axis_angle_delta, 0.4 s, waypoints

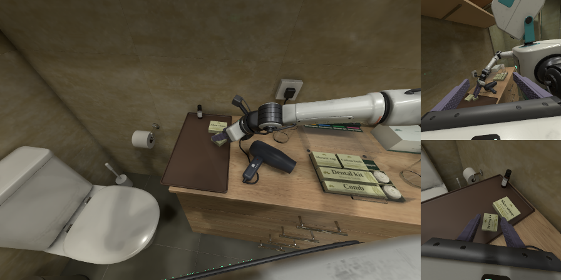R 565 -129 51, 55 36 -75, 55 -84 0, 59. L 249 255 383, 18 -98 -7, -98 -18 -9, 128. Base. Camera 148 -13 487, 66 -11 -74, -17 -99 0

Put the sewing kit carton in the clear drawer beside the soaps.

right position: 0.5 0.5 -1.4; rotation: 0.09 0.43 -0.90 0.9; gripper: 5.9
left position: 0.0 0.0 0.0; rotation: 0.28 -0.36 0.89 0.1
base: 0.0 0.0 0.0
